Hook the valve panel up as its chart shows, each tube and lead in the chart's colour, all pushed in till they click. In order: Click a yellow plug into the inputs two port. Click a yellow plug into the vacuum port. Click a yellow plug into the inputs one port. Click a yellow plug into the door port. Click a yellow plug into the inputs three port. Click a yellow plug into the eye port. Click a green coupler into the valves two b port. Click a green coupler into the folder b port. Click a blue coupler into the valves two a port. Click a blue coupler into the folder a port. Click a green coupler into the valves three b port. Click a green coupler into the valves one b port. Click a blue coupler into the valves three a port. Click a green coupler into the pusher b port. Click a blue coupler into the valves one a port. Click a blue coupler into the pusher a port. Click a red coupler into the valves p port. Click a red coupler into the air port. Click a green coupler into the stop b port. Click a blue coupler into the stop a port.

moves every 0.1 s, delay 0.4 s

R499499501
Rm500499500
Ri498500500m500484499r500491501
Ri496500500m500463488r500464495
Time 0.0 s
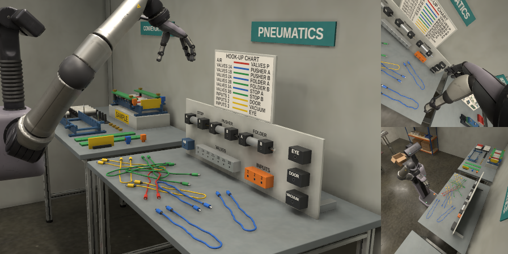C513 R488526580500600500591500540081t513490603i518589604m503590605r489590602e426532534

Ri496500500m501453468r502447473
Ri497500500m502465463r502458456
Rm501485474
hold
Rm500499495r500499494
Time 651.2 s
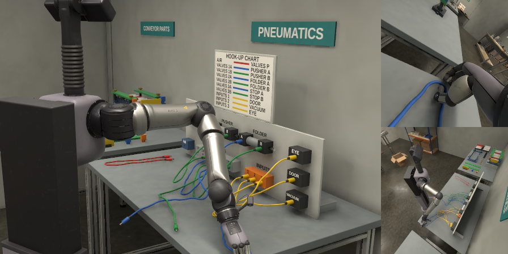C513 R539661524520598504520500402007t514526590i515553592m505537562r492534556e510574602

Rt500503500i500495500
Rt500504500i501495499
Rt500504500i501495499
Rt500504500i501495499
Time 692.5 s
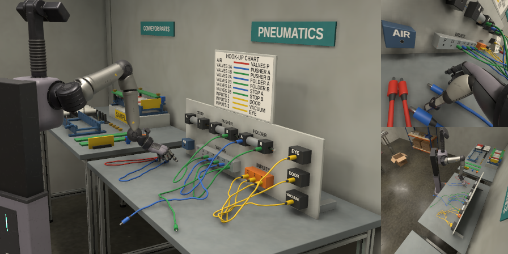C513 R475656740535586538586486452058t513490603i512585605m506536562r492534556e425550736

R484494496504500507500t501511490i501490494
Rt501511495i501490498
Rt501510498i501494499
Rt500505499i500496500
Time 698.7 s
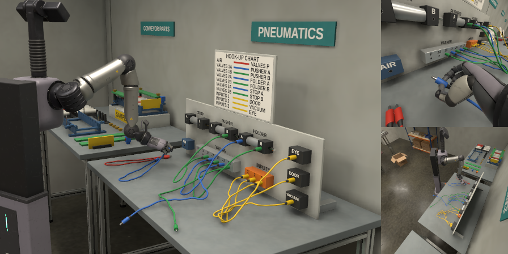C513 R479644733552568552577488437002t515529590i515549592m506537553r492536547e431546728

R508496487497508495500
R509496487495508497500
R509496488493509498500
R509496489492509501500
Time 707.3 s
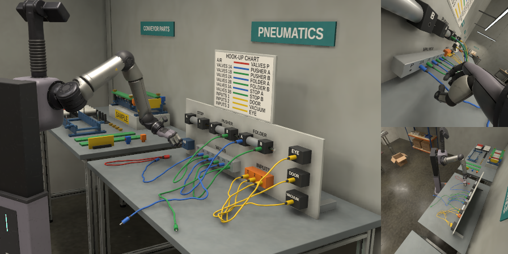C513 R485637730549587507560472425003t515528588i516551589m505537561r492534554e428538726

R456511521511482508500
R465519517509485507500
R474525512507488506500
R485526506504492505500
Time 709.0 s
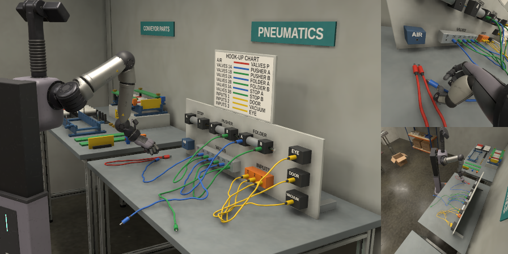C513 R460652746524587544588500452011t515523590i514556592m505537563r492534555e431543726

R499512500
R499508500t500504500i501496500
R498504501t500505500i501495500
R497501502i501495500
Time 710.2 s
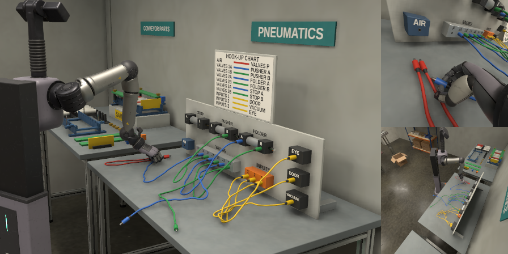C513 R462661748524587544588500452004t515526590i515549592m505537562r492534555e433551729

Rt503524484i505478483m500500497r500500498
R499499500m500500497r500500498
R499496500
R499491500t503525483i505477481m500500498r500500498
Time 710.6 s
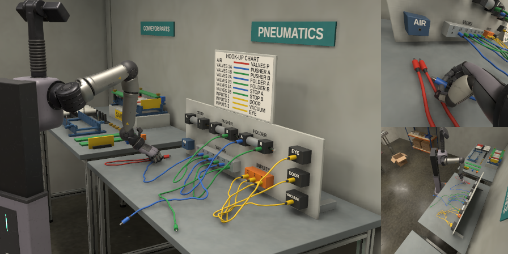C513 R462661748524587544588500452003t515528590i515548592m506537558r492534552e433551729

R499481500500501500500
R499472500m500501498r500501498
R501465497500503500500
R505460492499504500500
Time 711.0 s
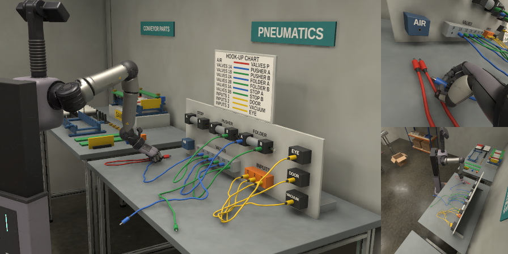C513 R462660748524587544588500452002t515528591i515548592m506537555r492534550e433551729

R512455485498508501500r500501499
R517451479497510502500
R521450473497513502500
R524453468497514502500
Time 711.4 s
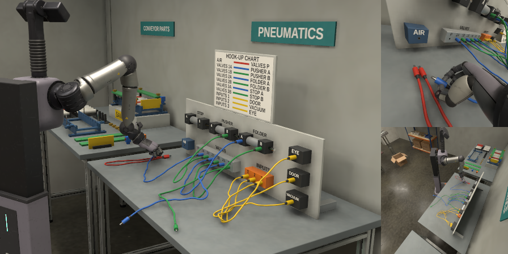C513 R463649747525587543586500449003t515528591i516548592m506538553r492535548e430541725

R529461463497514502500
R533469458497514503500
R537477455497514503500
R538482452497514503500
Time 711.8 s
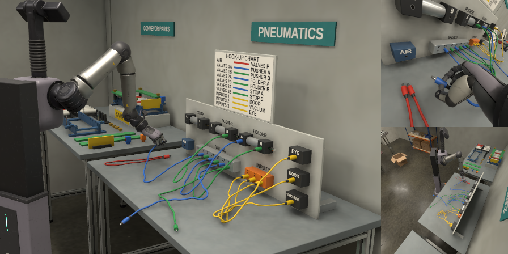C513 R469635740528588537580500440002t515528591i516548592m506538553r492536547e424526716

R539484452497514503500
R538482452497514503500
R536479455497514503500
R535476460497513503500
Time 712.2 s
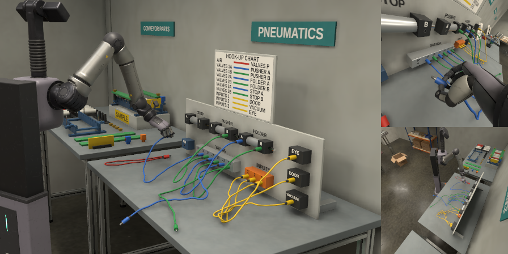C513 R481625725530591530569501428002t515528591i516548592m506538553r492536547e421520709

R534480470497511503500
R533486481498509502500
R531494495499507501500
R529500506
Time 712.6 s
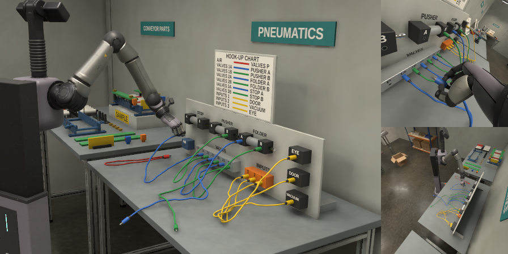C513 R494619709531593522556501417002t515528591i516548592m506538553r492536547e424520701

R522502510499502500500
R515501509
hold
hold
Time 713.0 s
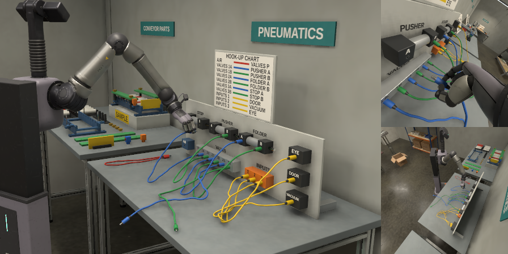C513 R507615703530594517546501411002t515528591i516548592m506538553r492536547e430524696

hold
R499499500
hold
hold
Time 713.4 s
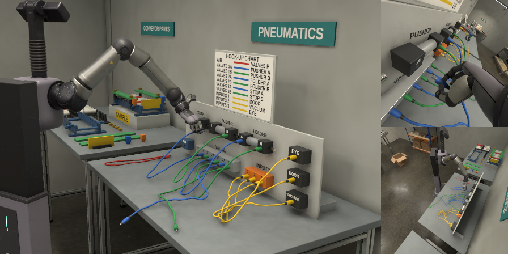C513 R511616705530594516546500411002t515528591i516548592m506538553r492536547e433527696

hold
hold
hold
R499499501
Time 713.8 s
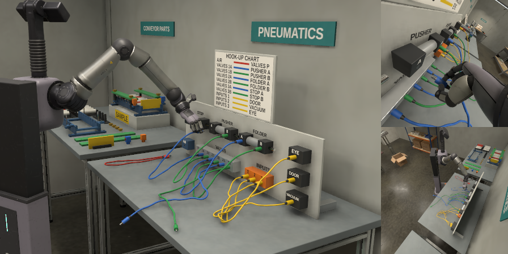C513 R511615705531594516546500411002t515528591i516548592m506538553r492536547e433527696

R501499502
R503498503
R505498503
R505498504
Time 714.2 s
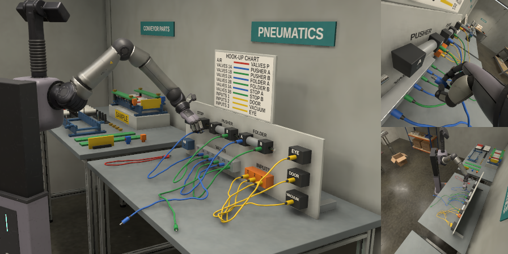C513 R511616705531594516546500411002t515528591i516548592m506538553r492536547e433527696

R505499504
R504498504
R505498504
R505498503
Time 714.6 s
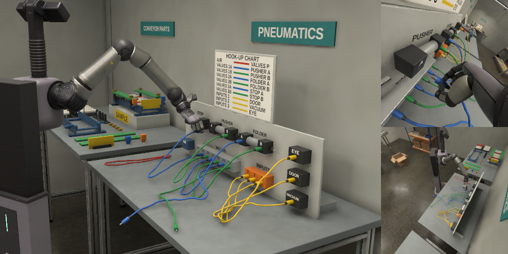C513 R512615706531594516546500411002t515528591i516548592m506538553r492536547e434528696

R505498503
R504498504
R504498504
R505499504
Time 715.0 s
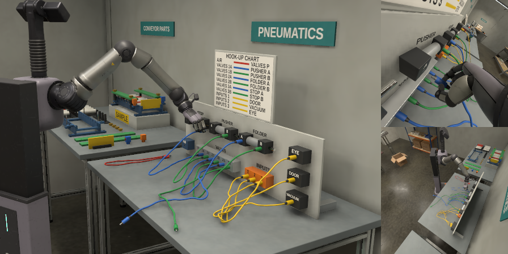C513 R514615707531594516546500411002t515528591i516548592m506538553r492536547e435529697

R505499503
R505499503
R505499504
R504499504
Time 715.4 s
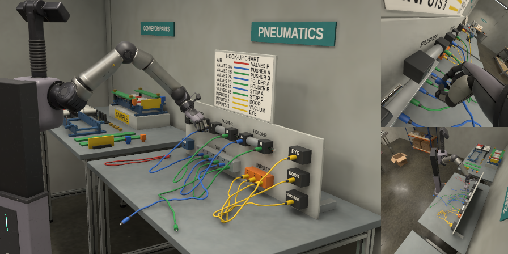C513 R516615708531594516546500411002t515528591i516548592m506538553r492536547e436530697

R504498504
R503499503
R504498503
R504499503
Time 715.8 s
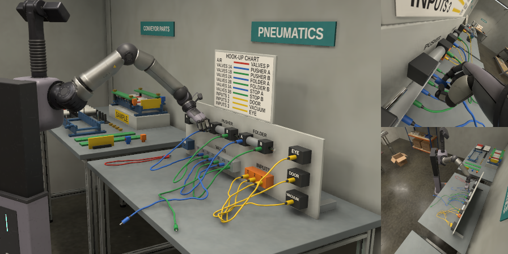C513 R518615709531594516546500411002t515528591i516548592m506538553r492536547e437532697

hold
hold
hold
hold
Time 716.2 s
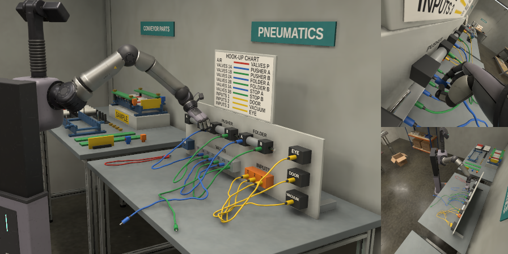C513 R520615710530594516546500411002t514528591i515548592m506538553r492536547e438533697

hold
R502498506
R504498509
R506498510
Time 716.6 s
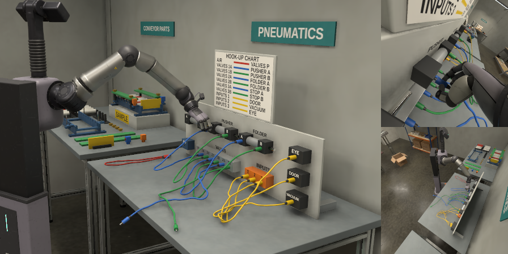C513 R520615710530594516546500411002t514528591i516548592m506538553r492536547e438533697

R507499511
R507499512
R507499513
R506499513
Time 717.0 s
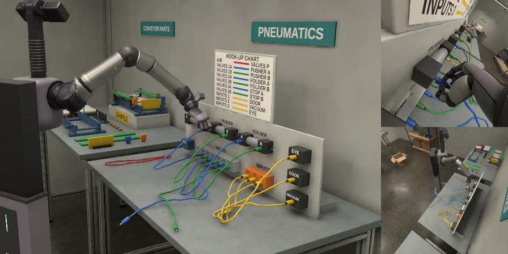C513 R520615710530594515545500411002t513529590i515548592m506538553r492536547e438534698

R504498512
hold
hold
hold
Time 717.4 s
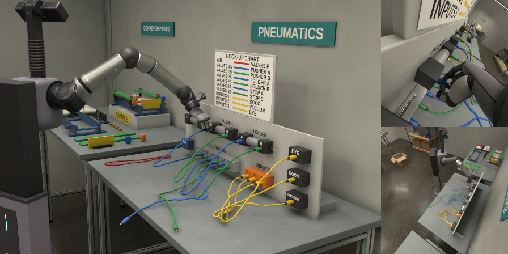C513 R522615711530594515545500411002t513530590i515549592m506538553r492536547e439536699

Rt504518489i504480486
R503499509t502506497i502492496
R502499508t500499500i500500501
R500499505t501497500i500501500
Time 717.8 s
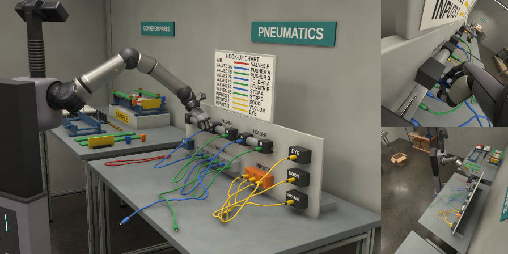C513 R522615712530594515545500411001t512530590i515550593m506538553r492536547e439536699

R497500501t500495501i499501499
R493499497t500494500i500501498
R491497495t500491501i499506498m500499504r500499503
R488495493t501493502i499507498m500500505r500498505
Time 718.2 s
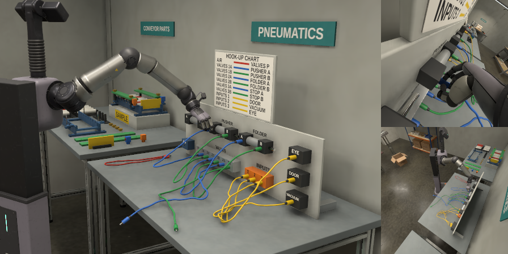C513 R522615713531594516546500411003t512530589i515553594m506538553r492536547e439536699

R486491491t502496500i499505498m500500505r500498506e490486496
R483487489i500501500m500500505r500499505
R478482488i500499500
R472478489t500494500i500504500m500499503
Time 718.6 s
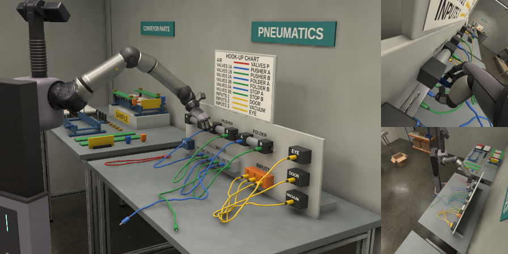C513 R520614712531594516546500411015t512521591i514559592m506537556r492535550e438533698

R466480495500500499500t499488503i499512504
R461485505500500498500t499485509i499519512
R456497520499499497500t499483513i499521512
R452507531499499496500t501481510i500514507e474487531
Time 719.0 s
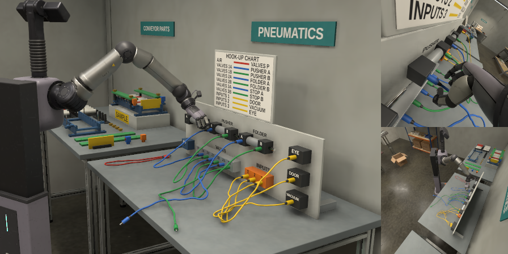C513 R515610708531594516546500411017t514520590i514560591m506537561r492534555e432526695

R451518538498499496500i501507501e477494542
R451525539499499496500t500493500e479500546
R453531537499499495500t499497499
R454535535499499495500i500501500
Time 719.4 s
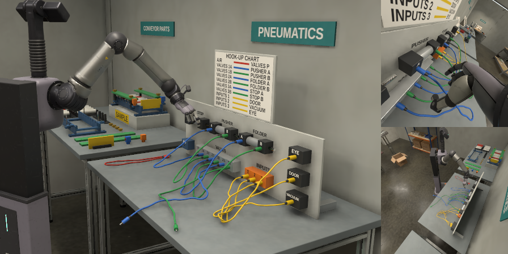C513 R502606711533593516547498412047t513501602i512585604m506536562r492534555e423519699

R455538534499499495500
R456539533499499495500
R458540529499499495500
R460541524499499495500
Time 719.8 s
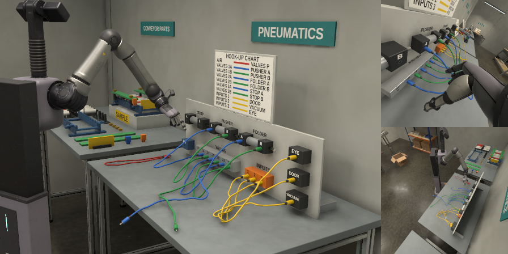C513 R486615724539591515548494412060t513490603i513589604m506536562r492534555e416520716

R463542520500499495500e483534542
R467542516500498496500e484536538
R474541512500499497500e487537532
R481538508500499497500e492535525
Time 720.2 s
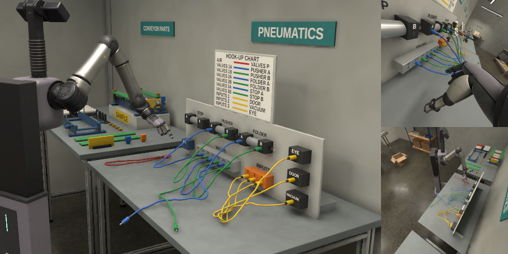C513 R472629734544589514548490413061t513490603i513589604m506536562r492534555e411529732

R489530505e497528517
R494520502
R497511501
hold
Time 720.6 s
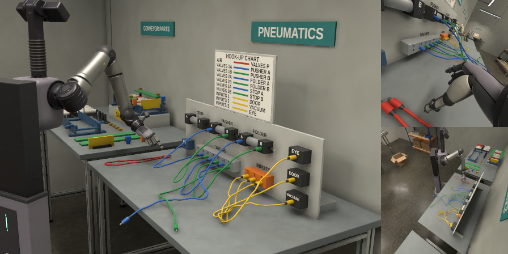C513 R461643740548586514549487414061t513490603i513589604m506536562r492534555e406541744

hold
R499499499
hold
hold
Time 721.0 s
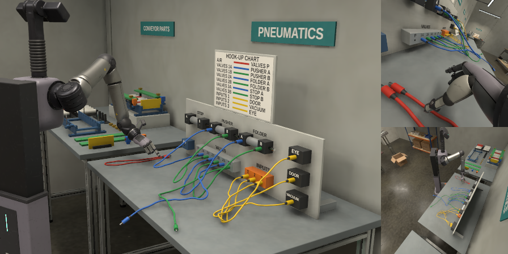C513 R460650741550586515549487414061t513490603i513589604m506536562r492534555e406546746

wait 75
R504500504499500500500
R508502507
R509506507
R506510505
R503513503
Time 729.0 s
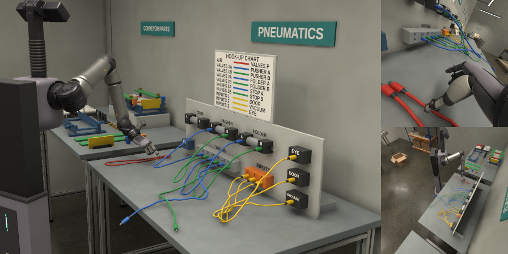C513 R460650741549586514549486414061t513490603i513589604m506536562r492534555e406546746

R501513501
R503510501
R507507501
R511503502
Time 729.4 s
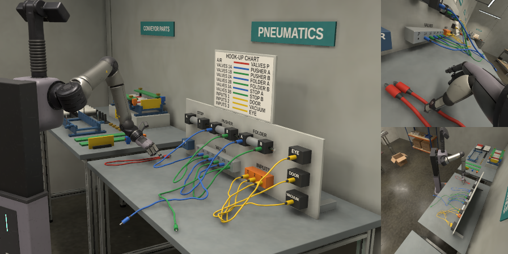C513 R462653743549586514549486414061t513490603i513589604m506536562r492534555e409550747

R514501502
R515500503
R515499503
R514499500
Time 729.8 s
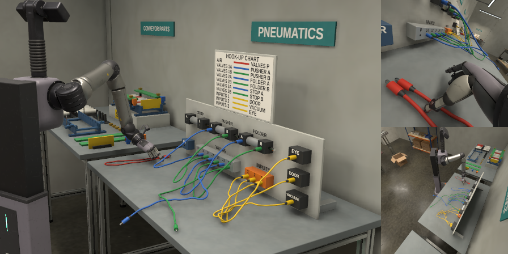C513 R465657744549586514549486414061t513489603i513589604m506536562r492534555e410553747

R513499497
R512499493
R511499491
R511500489
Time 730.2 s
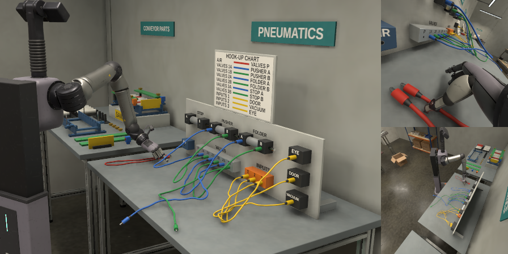C513 R470657744549586514549486414061t513489603i513589604m506536562r492534555e413554746

R511500489
R510499490
R508498493
R504493496e498496500
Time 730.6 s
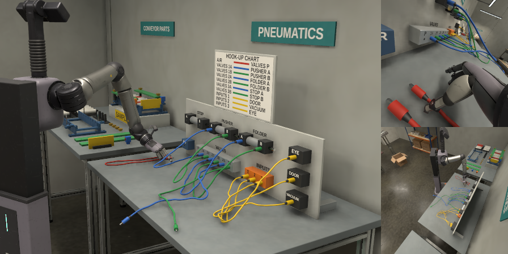C513 R474657742549586514549486414061t513489603i513589604m506536562r492534555e416555745

R500487500t500507501i500496501
R495483506501502500500t500512499i499490499
R491484512503504502500t500515493i499488494
R488488519506506503500t500514487i500489489
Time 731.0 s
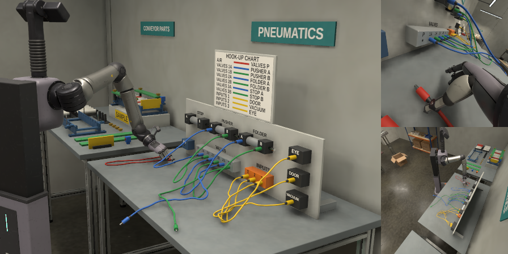C513 R478656739549586514549486414061t513489603i513589604m506536562r492534555e417554744

R486491523508508504500t500511489i500491488
R486493524508509504500t500510493i501490492
R487494522507508503500t501510498i501490497
R491496515505505502500t501506499i501492499
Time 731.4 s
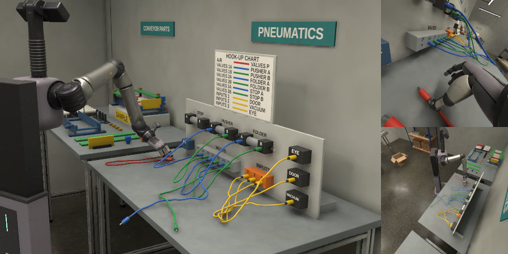C513 R476651742548586515546489412037t513506597i512574599m506536562r492534555e416549742

hold
hold
Ri500499500
Rt500501500
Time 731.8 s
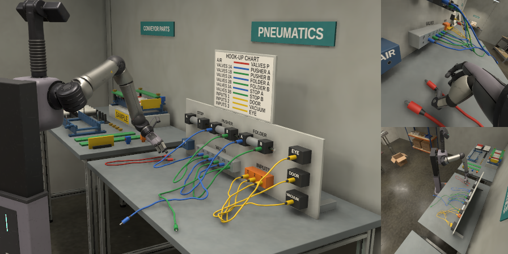C513 R472650750546587518538499407020t514517591i514562592m506536562r492534555e417547741

R499500499500501500500t499499500i500499500
R502502499500503500500t500502500i501496499m500500499
R506505498500505500500t500501500i500499500m499500500
R511510497500508500500i500501500
R515515496500510500500m500500501
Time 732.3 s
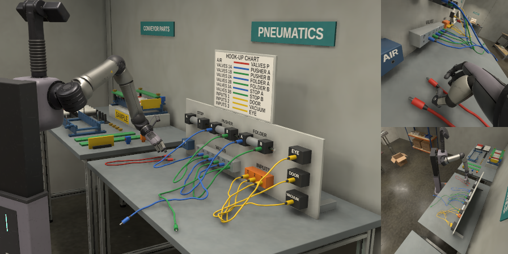C513 R471649750546587518537500407017t514518590i514559592m506536562r492534555e417547740

R514518497500510499500
R511518497500508499500
R505517498
R501515499
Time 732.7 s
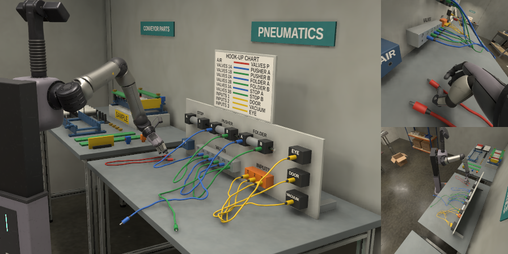C513 R475653750547587514529500404016t514519590i514559591m505536562r492534555e421551740

R499511500
R499507500501500500500
hold
R499501500
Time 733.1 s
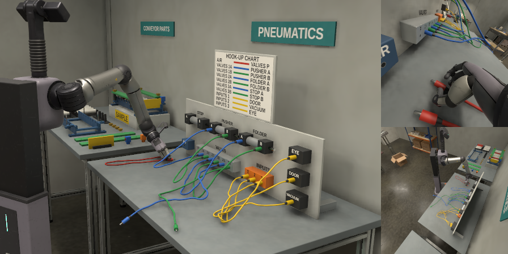C513 R478659749549587511522499403016t514519590i514559591m505536562r492534555e424558740

Rr500500501
Rt500504500i500496500
Rt501505500
Ri501495500
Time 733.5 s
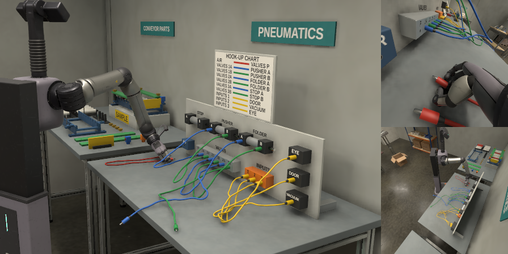C513 R478661749549587511522500403016t514519590i514559591m505536562r492534555e424560740

Ri501495500
Ri500495500
Rt500502500i500495500
Rt500503500i501495500
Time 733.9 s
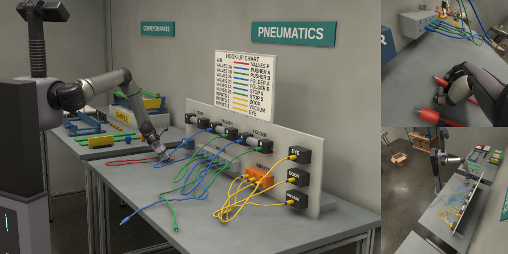C513 R478661749549587511522500403010t514523590i514555591m505536562r492533556e424560740

Rt500503500i501497500
Rt500503499i501496498
Rt501513493i502487492m500500498r500500498
Rt502521487i504480485m500500497
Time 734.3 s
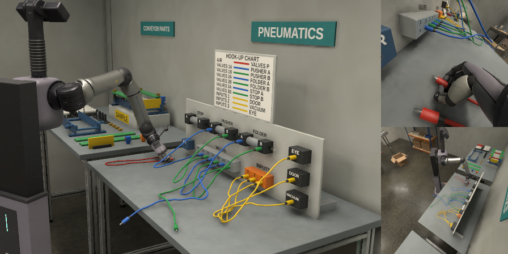C513 R478661749549587511522500403005t515526591i515550592m505536562r492533556e424560740

Rt503524484i504478483r500500497
Rt503522487i503480486m500500497
Rt503517490i503483489r500500498
Rt502513493i502486492m500500497r500500498
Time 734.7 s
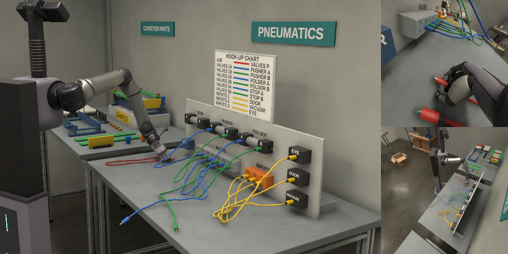C513 R478661749549587511522500403002t514528590i516547591m505536560r492534554e424560740

Rt502511495i502488494r500500498
Rm500500497r500500498
Rr500500498
hold
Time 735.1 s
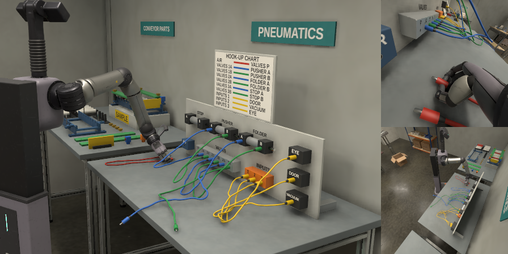C513 R478661749549587511522500403002t514528590i516548591m505536557r492534552e424560740

Rm500501498r500501498
hold
R499496500
R499492499499500500500
R498485497498500500500t502513494r500501499
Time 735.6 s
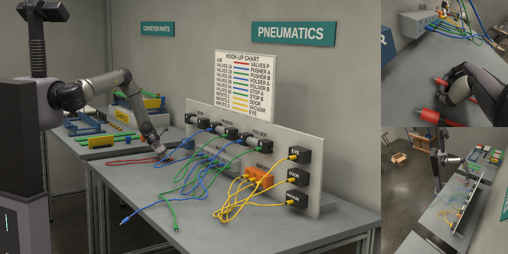C513 R478661749549587511522500403003t514527590i515548592m505537553r492534548e424560740

R496479493497499500500
R495473489496498500500e492476498
R494470486494497500500e491474497
R497471481491496500500
R501474476488494500500
